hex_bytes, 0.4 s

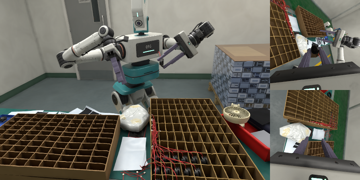R -79 299 786, 27 81 -52, -14 -50 -85, 59. L 122 241 854, -83 54 -14, -56 -81 18, 35. Camera 554, -2 41 91, 100 6 0

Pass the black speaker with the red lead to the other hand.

A9066962483190F8508A6800800800800800800C4E
